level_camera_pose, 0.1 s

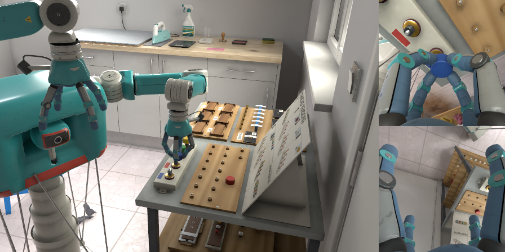R -245 293 679, 0 100 0, 67 0 75, 126, tips 0 -73 123, 72 0 123, 0 72 123, -72 0 123. L -28 539 946, -1 100 0, 99 1 -14, 25, tips 0 18 123, 19 0 122, 0 -20 123, -19 0 122. Base. Camera 1450, 1 42 91, 100 -2 0
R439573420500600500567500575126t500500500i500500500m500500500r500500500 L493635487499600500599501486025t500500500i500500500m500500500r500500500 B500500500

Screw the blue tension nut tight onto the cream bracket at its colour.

L487635485499600501600501499010t500494497i492500496m500509496r507500497
